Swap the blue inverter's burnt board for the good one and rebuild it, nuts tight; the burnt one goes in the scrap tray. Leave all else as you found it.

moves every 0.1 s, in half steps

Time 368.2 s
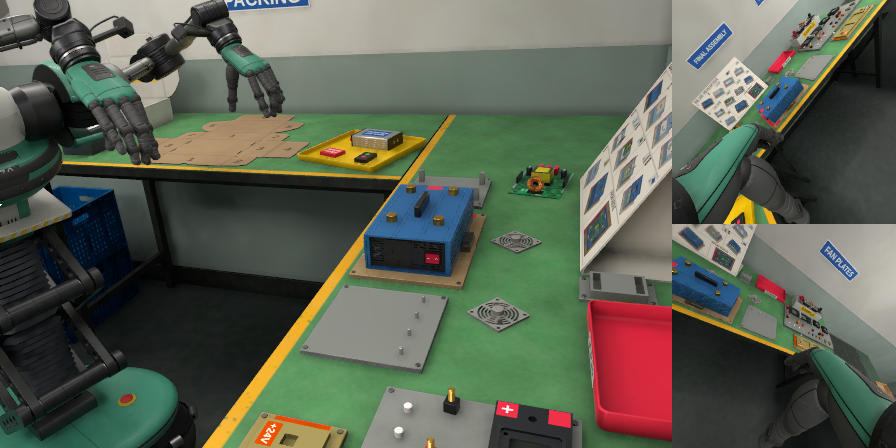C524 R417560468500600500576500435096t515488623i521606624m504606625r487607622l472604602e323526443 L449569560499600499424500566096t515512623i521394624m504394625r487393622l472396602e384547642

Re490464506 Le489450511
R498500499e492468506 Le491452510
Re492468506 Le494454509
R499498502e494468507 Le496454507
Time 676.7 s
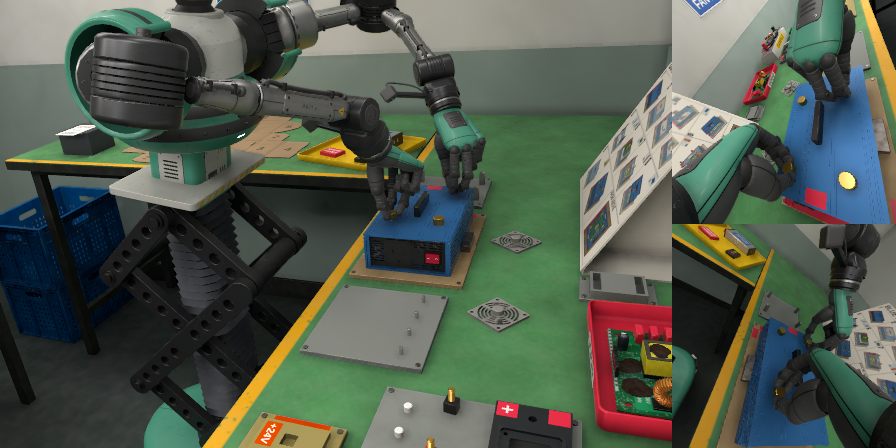C524 R517600482500600500568500573008t514535624i524558625m505559625r490543556l478542551e447526405 L548600506501600501479499598009t516466624i524441626m506442625r490457556l478458551e523527608

R501500498500574500500 L501500502501574502500e508518486
R501500496500574500500t504524490i497486494 L502500501501576502500t502478491i497515494m499511495
R501500496498582499500 L500500500501582502500
R503500497498598499500 L502502501500596500500e523534444
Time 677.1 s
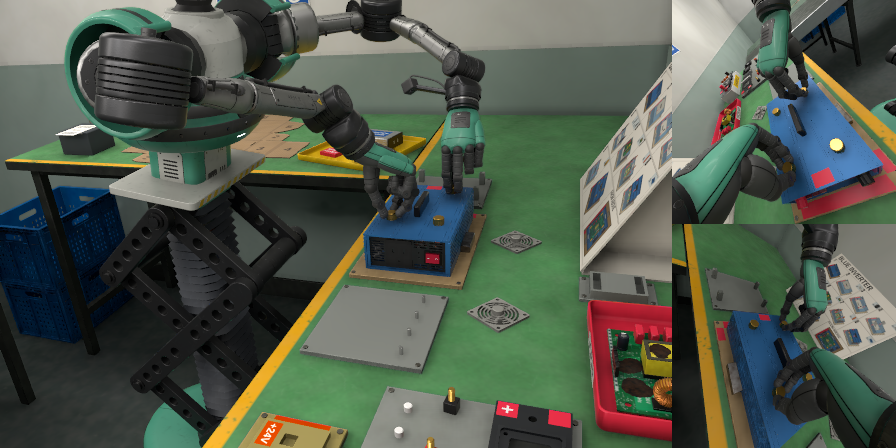C524 R517600483500600500596500528008t515535624i525558625m506559625r490543556l478542551e449526406 L548600506501600501532499595008t516465624i523441626m505442625r490457556l478459551e526532604

R503500497498612499500e570520533 L502502501502610501500
R503498497501616498500 L502502501501618502500
R503498497501618498500e592516565 L502502501501618502500
R501500496500618500500 L500502500501618502500t500479491i498516493m501510495
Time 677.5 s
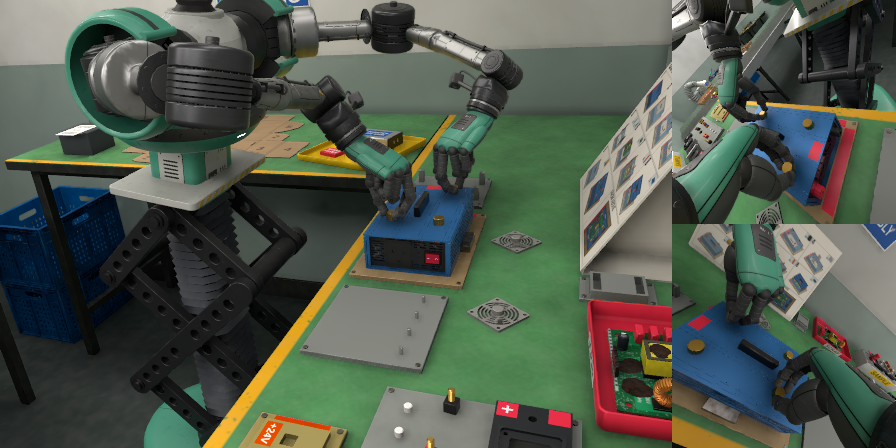C524 R517600483501600501587499451008t516534624i524557625m506558625r490543556l478542551e464530415 L548600506501600500590500543008t516465624i523441626m505443625r490457556l478459551e531537586

R501498498498618501500t501525490m500490495e584522579 L500502500502618501500e506502386
R501500498498618501500e575494581 L500502500504616501500
R499498498498608501500e561462579 L502500499502608499500t503477491i497513495
R499498498499588502500e541452563 L502500499502588499500
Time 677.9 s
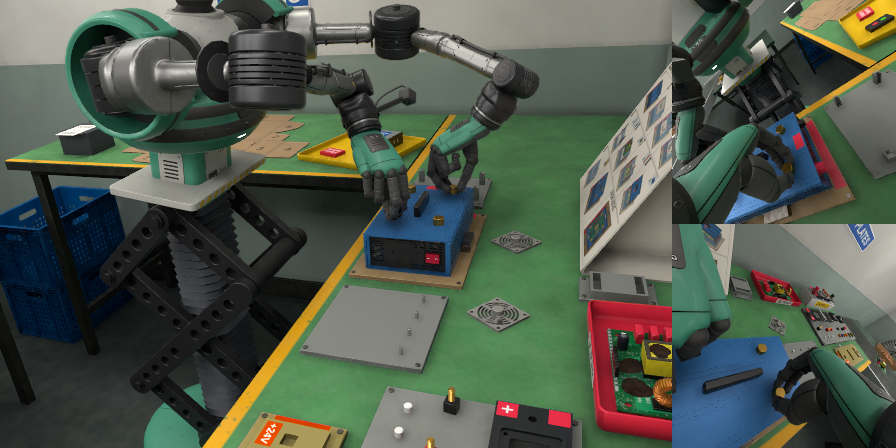C524 R518600483501600500529499404008t515534624i524557625m506558625r490543556l478542551e478530430 L548601506500600499595500467008t513466624i524443625m506442625r490457556l478459551e531537566

R499498498499562502500e523462544 L502500499502560499500
R499498498500532500500 L500500500502530499500
hold
Lt505478491
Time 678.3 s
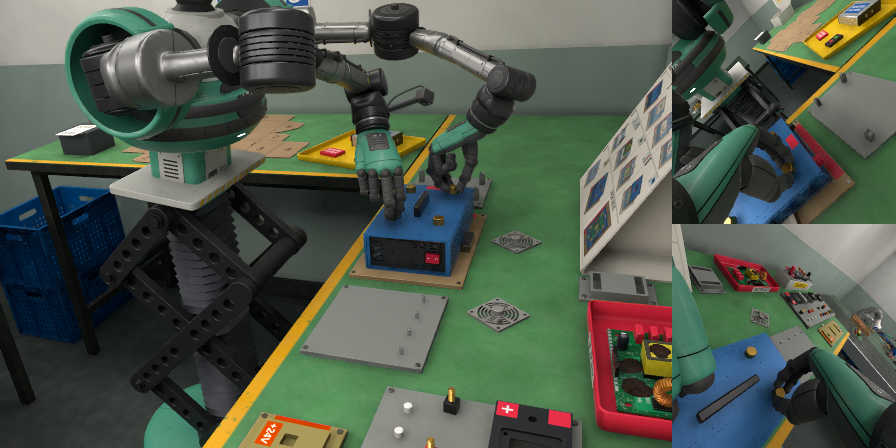C524 R518600483502600499509499400008t515534624i524556625m506558625r490543556l478542551e481525436 L548601506500600500586500449008t513466624i524443625m506442625r490457556l478459551e530536561

hold
Rt503522492i497489496m500492497 Lt505481493i497511495m500509496
Rt501509497i499496498m500497498 Lt502492498i499505499m500504499
Rt500499500i500501500m500501500e499486502 Lt499500500i500499500m500499500
R499500498501498502500t500499500e500478506 L502500501500496500500t500501500i500499500
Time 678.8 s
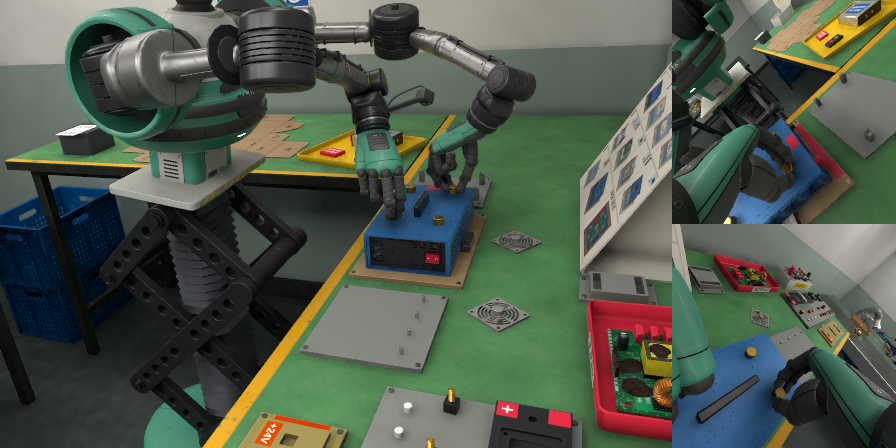C524 R518600482502600499509499400011t515532625i524557625m506559625r490543556l478542551e481525436 L548601506500600501586500450010t513467624i525442626m506441625r490457556l478459551e530536561

R498500499501496502500t500499500i500502500m500502500e500474508 L500500500500494500500t500501500i500498500m500498500
R498500499501484502500i500503500m500502500 L500500500500484500500t500502500i500498500m500498500
R498500499499468502500t500497499i500505500m500504500 L500500500499468498500t500504500i500495500m500496500
R498500499500438500500t500494499i500508500m500507500r500499502l501498503 L500502500499436498500t502506500i500491499m500492500r500503503l500501501
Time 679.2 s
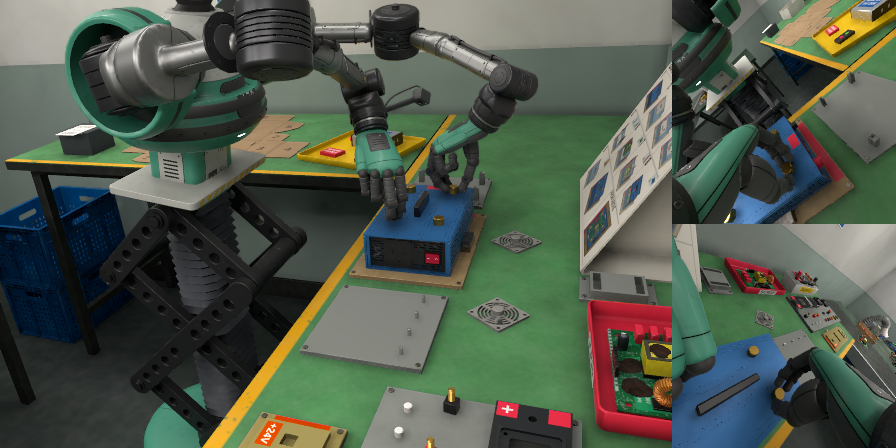C524 R518600482501600500520499402017t515529625i524561625m506562625r490543556l478542551e481520436 L548601506500600501592500460016t512470624i525439625m506438625r490457556l478459551e530537562

R500500500500406500500r500498506l500498505 L500500500498406499500i499492499r500502506l500502505e510504571
R500498500500388500500t500498500r500498504l500499504 L499498502498388499500i499496500m500497500r500501505l500501504
R498498499499384502500r500498506l500500502 L499498502498382499500t501501500r500500503l501501506
R498498499500382500500r500499505l500500502 L498498501498382499500r500499504e491494616
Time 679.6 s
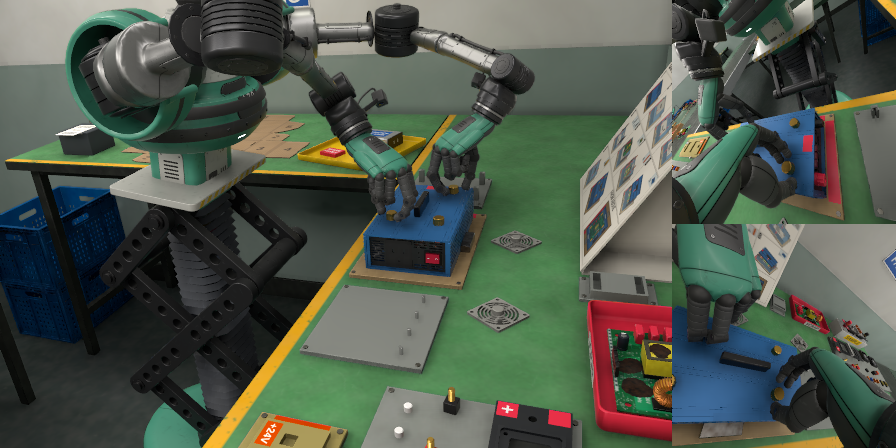C524 R518600482500600499579500438027t515525624i524567625m506567625r490541561l478540556e471516425 L548601506501600501596499529027t514474624i524431625m506432625r490460561l478460556e531538579

R498500499500382500500 L498498501496382499500i500501500l501501504
R500498500500382500500e412486437 L498496501496382499500r500500502l500500502e477478608
R500500500502384501500r500500501l501500502 L498498501496384499500r500500502
R500498500502400501500e446472477 L498498499496400499500r500501501
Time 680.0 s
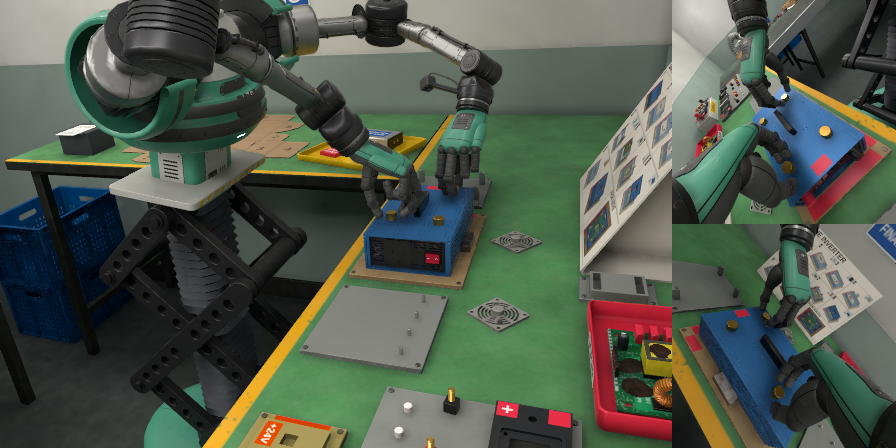C524 R517601482500600499599500515027t515525624i524567625m506567625r490540565l478539558e455513413 L548601506501600501545498590027t515474624i524432625m506432625r490459565l478461560e527534600

R501498498502422501500 L498498499496422499500e482464543
R502498501502438501500i499501501l500500501 L498498499498436499500
R502502501502442501500m501502501 L500500500498442499500e490458514
R502498499500450500500e516440542 L498498499498450499500
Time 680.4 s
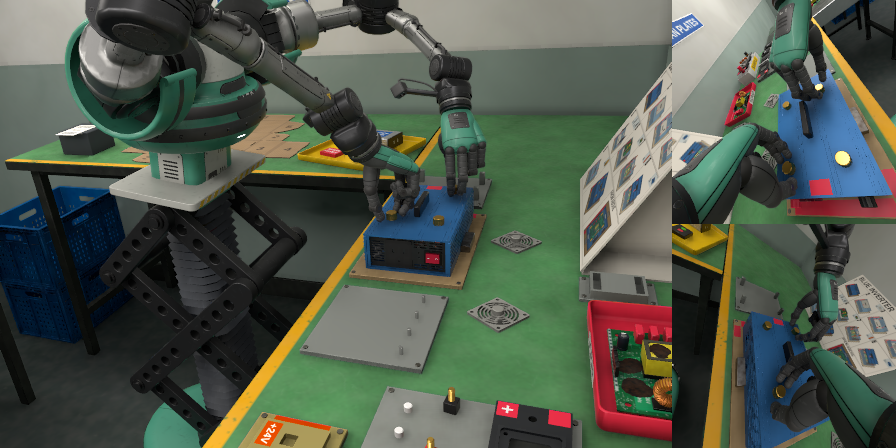C524 R517601482499600500580501560027t515525624i524568626m506567625r490540566l479539559e453504415 L548601506500600501497499600027t515474624i524432625m506432625r490460566l478461560e524527606

R505496497501460498500 L498498499498458499500
R502500501500466500500 L498502501500464500500e497492503
R499500502500466500500e485582450 L499500498500466500500e498506506
R498500499500464500500 L499500498500466500500e498514508
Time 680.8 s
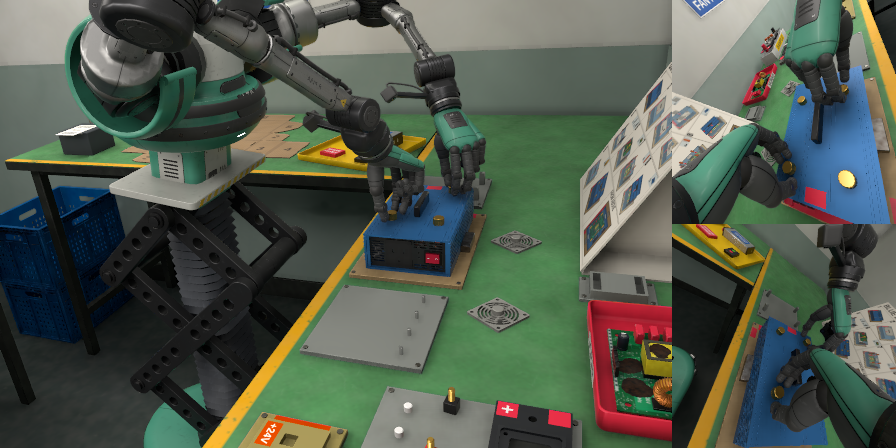C524 R518600482501600499562500579028t515525624i523568626m507568625r490540566l479539559e453507413 L547601506500600500470500596027t515474624i524432625m506432625r490460566l478461560e523524607

R499500498500464500500e489578466 L500500500500466500500e500522506
R500496500500462500500e494570478 L499496502500462500500e500524506
R498504501499440502500e505592481 L497506503502440501500e505550497
R502498501500414500500 L500498500501414498500e511554484
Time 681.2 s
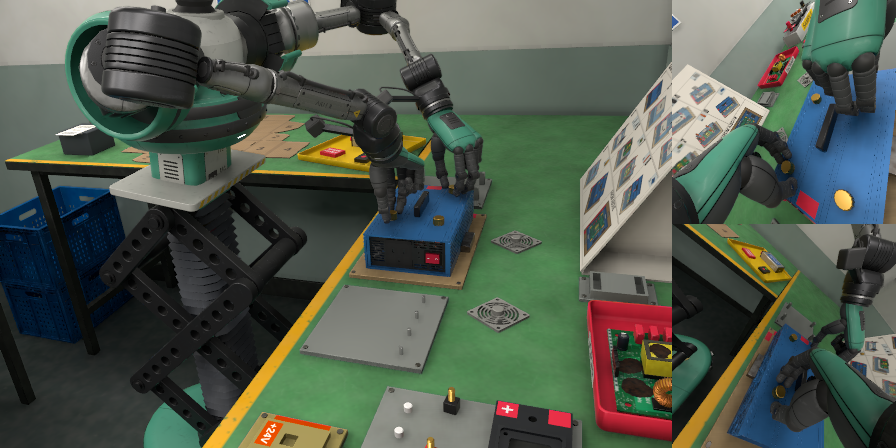C524 R518600482500600499536501593028t515525624i523568626m507568625r490540566l479539559e452523408 L547601506500600501444499583027t515474624i524432625m506432625r490460566l478461560e524530608

R500502500502394501500 L501500498499394498500
R501500502500386500500 L501500498499386498500
R499498502500398500500 L499500498499400498500e527510422
R500498500500422500500 L499500498499422498500
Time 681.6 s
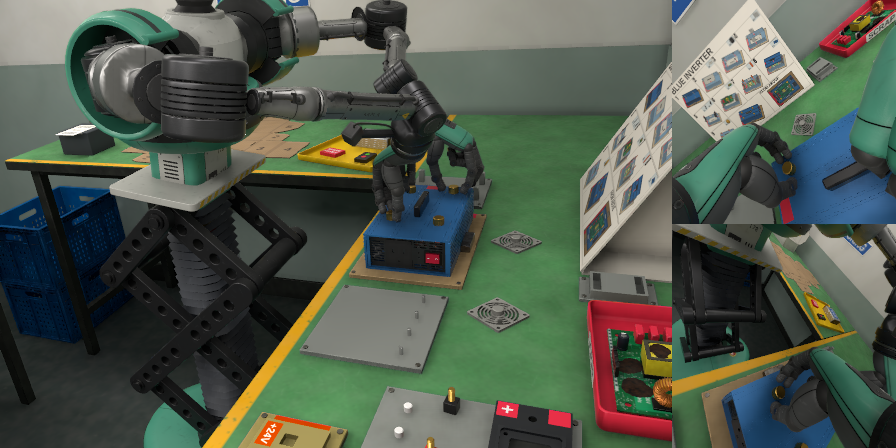C524 R518600482501600500464500593028t515525624i523568626m507568625r490540566l479539559e463533414 L547601506500600500403500525027t515474624i524432625m506432625r490460566l478461560e528536597

R500498500500452500500 L498500499501452498500
L498500499502478501500
hold
hold
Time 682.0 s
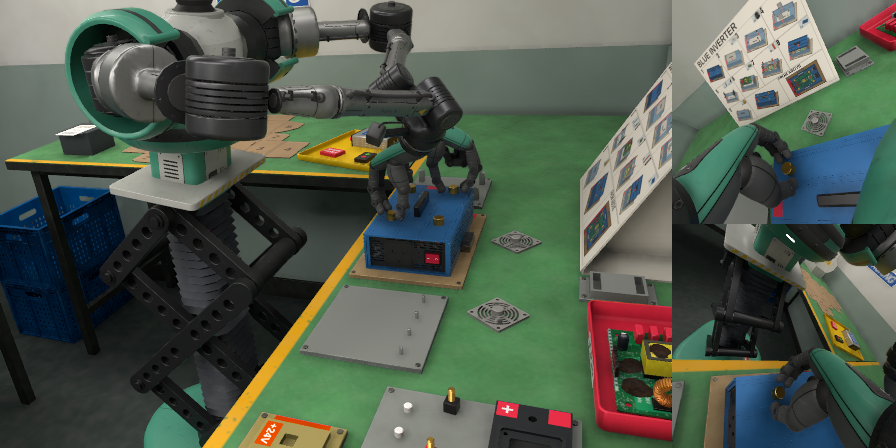C524 R518600482501600500446500584028t515525624i523568626m507568625r490540566l479539559e467534418 L547601506501600500400501503027t515474624i524432625m506432625r490460566l478461560e530537591

R498502499t500501500i500498500m499498500
Rt500505500i500494500m499495500 L500498500500502500500t500496500i500504500m500504500
R500502500498504499500i500494500m500495500 L500498500500504500500
R500500500500508500500i500493500m500495500 L499498502500508500500i500504500m500504500
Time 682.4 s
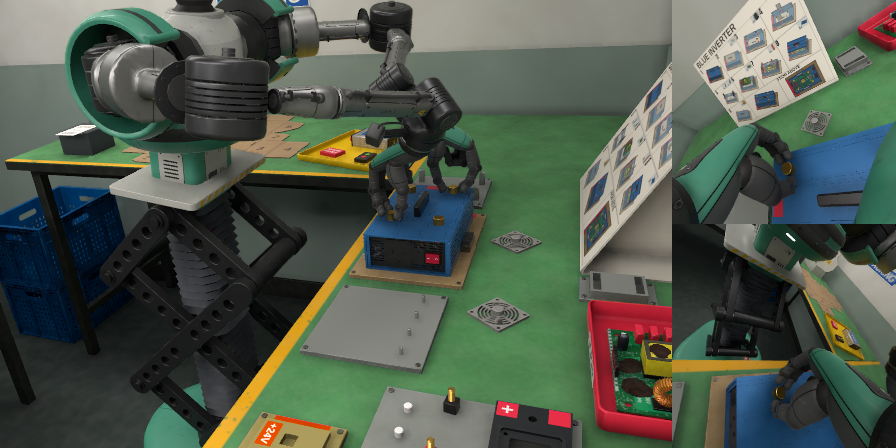C524 R518601482501600500446501584019t515529624i523563626m506564626r490540566l479539559e467534418 L547601506501600500400501505021t515471624i524435625m506435625r490460566l478461560e530537592

R500498500500520500500t500504501i500494500m500495500 L499500502500520500500t500497500i500504500m500504500
R500498500500538500500t500503500m500494499e475490479 L500500500500538500500t500497500i500504500m500504500
R501500498500570500500t500505500i500499499m500494500 L500500500501570502500t500497500i500504500m500505500e483488562
R501500498500598500500t501505498i499495498m500497498 L498498501501598502500t500502500i500505500m500505500
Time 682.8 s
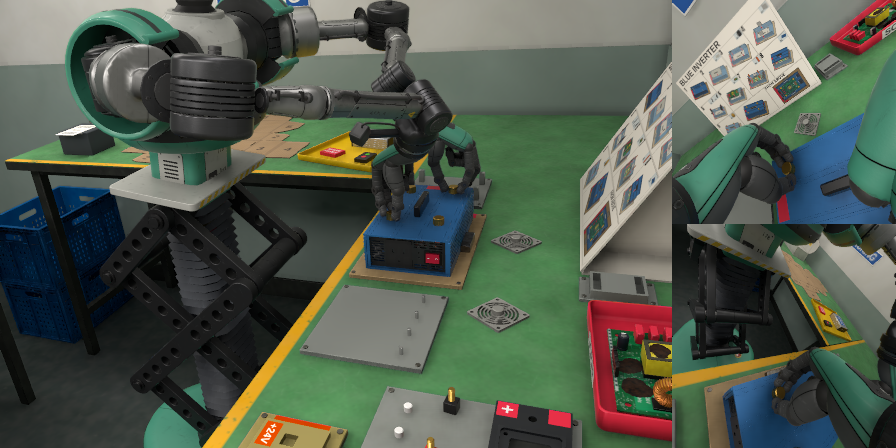C524 R518601482500600499470501595013t515532625i524560626m506560626r490540566l479539559e463533414 L547601506500600501405500531014t515469624i524439625m506440625r490460566l478461560e528536598

R501500498501612498500t502515495i498490496m500493496r500500498l500500498e424468452 L498498501501612502500t500497499i500502499m500501499e470484573
R501500498501612498500t502523491i497485495m499489494r500500497e439446473 L498500501499612502500t501487496i499506497m500505497r500500498l501500498e477468554
R501498498501596498500t502525490i497484494m499488494l501500497 L498500501498596501500t502478493i498511496m499509495r500500497l501500497e485452523
R501498498501578498500r500500497 L500498500498576501500t503478492i497513496m499511495r500500497
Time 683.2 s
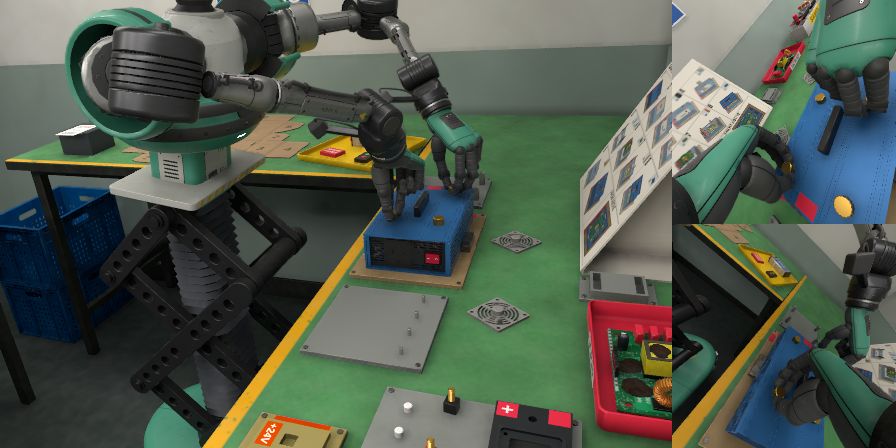C524 R518601482500600499542501591010t515534624i524560626m506558625r490540563l479539557e451523408 L547601506500600501450499587010t515465623i524440625m506441625r490460564l479461558e523530609

R499498498501566498500i497483494r500500497l501501498 L502496501500564500500m500512495r500500497l501500497
R499498498500562500500l500500498e488484497 L502498501500562500500t502479492i497514495r500500497
R498498499500564500500r500500497l500500498e485526488 L500498500500566500500m500511495r500500497l500500498e507512489
R499500498500570500500e490556485 L500498500502568501500r500500497l500500498
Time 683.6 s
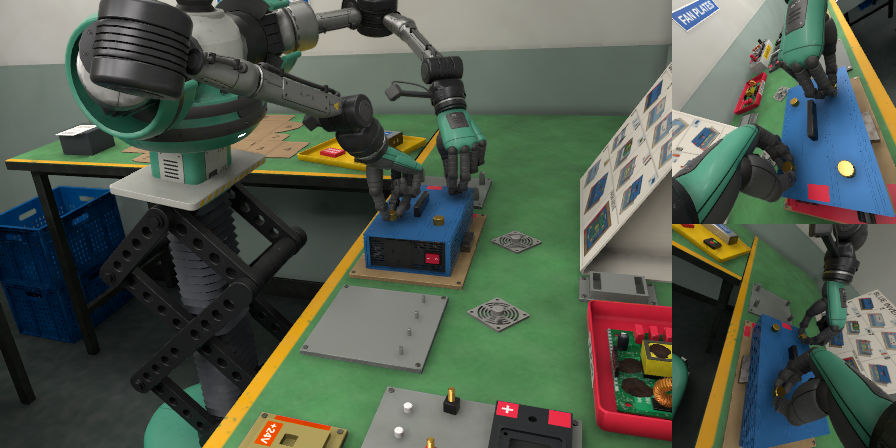C524 R518601482500600499577501564010t515534624i524559626m506559625r491540560l479540554e449519407 L548601506500600501492499600009t517465624i524440626m506442625r490460560l479461555e524530608

R499498498501574498500t503523491r500501497l500501498 L500498500502572501500
R501500498500588500500 L500500500499586502500t500479492r500499498l500499498
R501498498498604499500 L500500500501604502500e525530432
R501498498498616499500r499501499l500501498 L500500500502616501500
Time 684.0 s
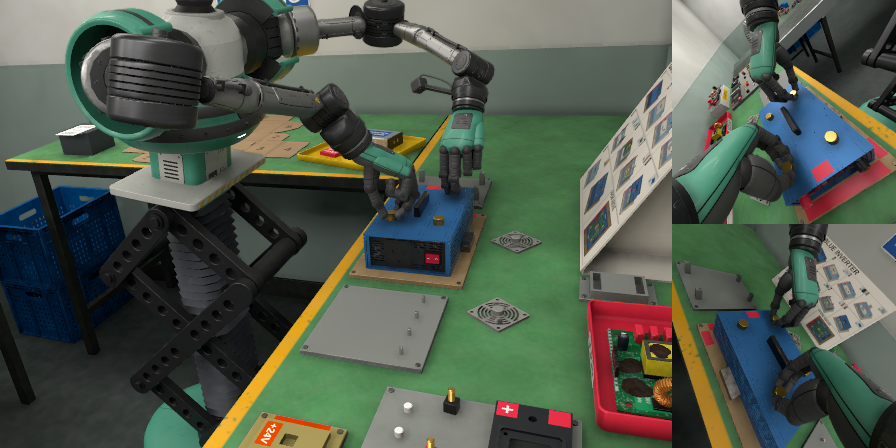C524 R517601482500600500599500510009t516534624i524560626m506558625r491541557l479541552e453527408 L548601506500600500549499587009t516465624i524440626m506442625r491459558l479460552e527536599

R501498498499618498500 L500500500502618501500t500479492r499499499l500499499
R501498498501618498500t500523491m500491496r499501499e591524568 L500500500502618501500e517510391
R501498498500618500500 L500500500502618501500
R501498498500618500500e578510579 L500500500502618501500t500479491i498513495r500498499l500499499e501496388
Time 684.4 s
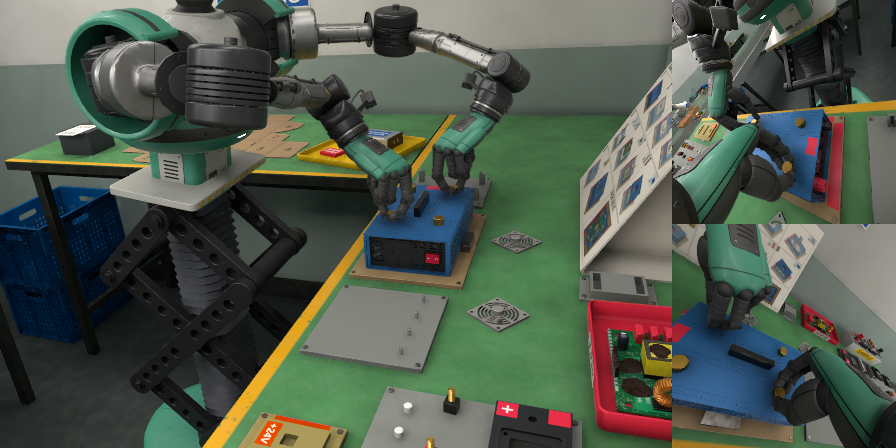C524 R518601482501600501576500435010t516533624i524558626m506557624r490542556l478542551e470532420 L548601506501600500597499524009t516465624i524440626m506442625r490459557l478459552e531538578

R499498498499616502500e567476580 L500500500502616501500
R499498498498600501500e552452574 L499500502502598501500
R501498498498578501500e534456557 L499500502502574501500
R501498498499546502500 L499498502502544499500
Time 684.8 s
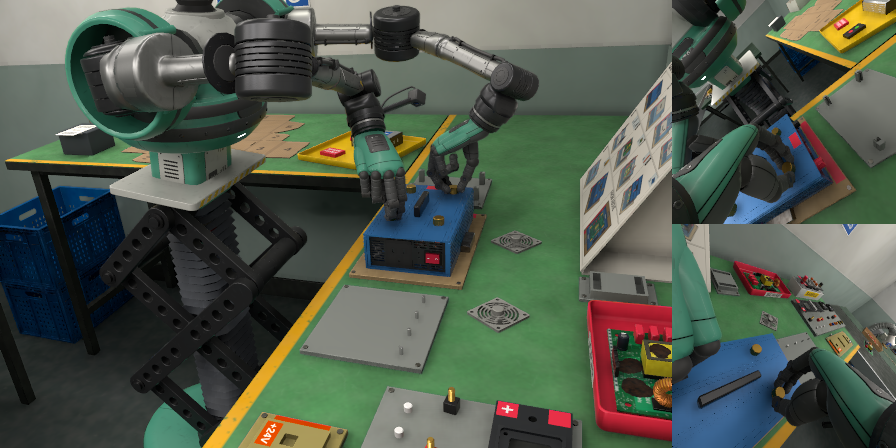C524 R518601483501600499517499401010t515533624i523558626m507557625r490542556l478542551e481527435 L548601506500600500590500457009t515466623i524441625m506442625r490457556l478458551e530537562

R499498498e505486512
hold
R499498498500500500500t502525490i498486494m499492496r500501499
hold
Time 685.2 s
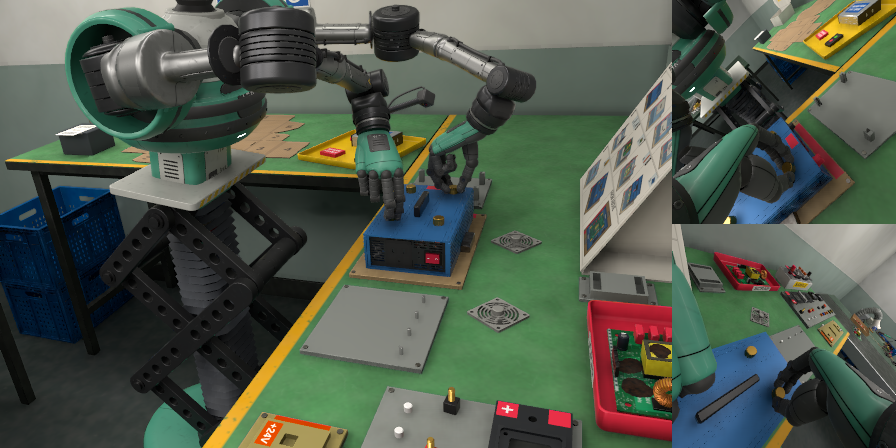C524 R518601483501600499509499400009t515533624i524557626m506557625r490542556l478542551e482525436 L548601506500600500586500450009t515466623i524442625m506442625r490457556l478458551e530537561

hold
Rt501516495i498492497m500495498 Lt500486495i498507497m500506497
Rt500503500i499499500m500499500e499486502 L499500502t500498500i500501500m500501500
Rt500499500i499501500m500501500e499478504 L499500502500496500500t500501500i500499500m500499500
R499498498501494502500t500499500i499502500m500502500 L500498500500494500500t500501500i500499500m500499500
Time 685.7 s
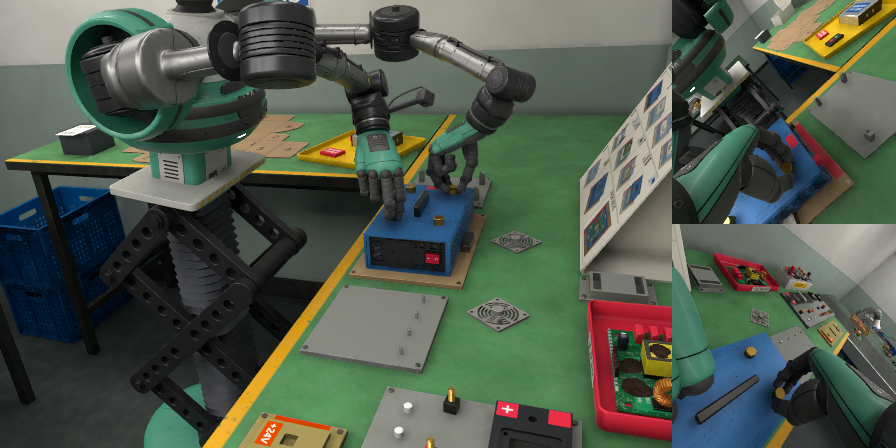C524 R518601482501600499509499400012t515531625i524558626m506558625r490543556l478542551e482523437 L548601506500600501587500450012t514468624i525440626m506441625r490457556l478458551e530537561

R498498499501480502500t500499499i500502500m500503500e494478498 L500498500500480500500t500501500i500498500m500498500
R498500499500462500500t500499499i500502500m500503500 L500500500498462499500t500502500i500498500m500498500
R500500500500430500500t500494499i500509499m500507500r500498502l500499502 L499500502498430499500t501506500i500493500m500493500r500501502l500501502
R500500500500402500500m500507500r500499503l500498505 L499500502498402499500i499494500m500492500r500501504l501502503e508504577
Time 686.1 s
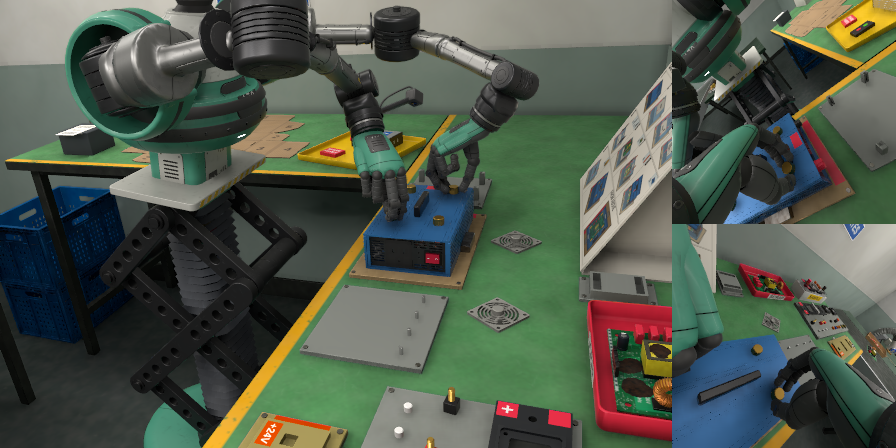C524 R518601482501600500535499406019t515528624i524562626m506562625r490542556l478541551e479519434 L548601506501600500597500474018t514470624i525437625m506437625r490457556l478458551e531538566

R500498500500386500500t500497500i500506500r500500505l500499504 L499500502498386499500m500495500r500503504l501502506
R498498499500384500500t500501500i500501500r500499506 L500496500499382498500r500501506l500501503
R498498499500382500500r500499503l501498503 L498498501498382499500r500500504e489494617
R498500499500382500500r500500502l501498503 L498496499496382499500r500499503l500500502
